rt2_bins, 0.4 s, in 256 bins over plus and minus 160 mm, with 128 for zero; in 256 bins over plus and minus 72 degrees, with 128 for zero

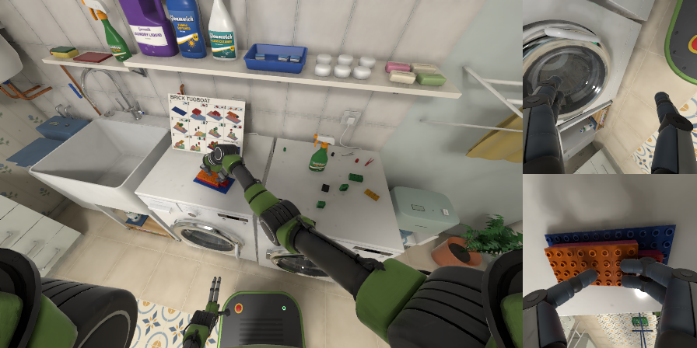R 648 230 885, 7 13 -99, -40 -91 -15, 28, tips 0 -25 130, 12 21 128, -12 21 127. L 201 220 512, 72 0 -69, -69 0 -72, 126, tips 0 75 145, 12 -74 147, -12 -74 147. Base. Head 0 52. Camera 102 -1 1596, 62 0 -78, 0 -100 0

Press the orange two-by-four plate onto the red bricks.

0 129 128 142 128 128 128 184 128 128 128 128 130 130 128 130 130 128 128 128 128 128 128 0 128 128 128 128 128 128 128 128 128 128 128 128 128 128
